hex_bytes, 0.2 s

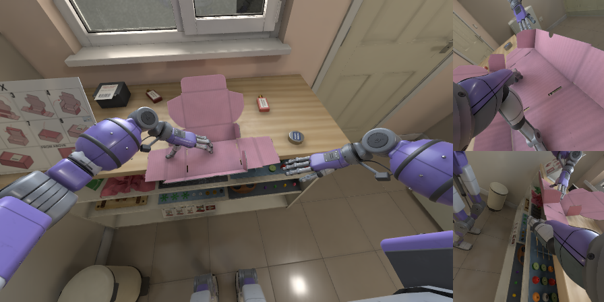R 315 532 267, 6 100 -1, -98 7 18, 30, tips 55 104 74, 26 144 97, 4 153 102, -18 145 97. L -144 534 366, 1 100 2, -99 2 -15, 96, tips 18 37 106, 21 -130 107, 3 -131 107, -13 -131 104. Base. Head -6 54. Camera 1391, 0 81 59, 100 0 0

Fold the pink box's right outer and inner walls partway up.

82280F94C7B280787AB108008008008008008008008008008008008007E18017F98027F584E0007F47F5803800800800800800800800800800800800800800800
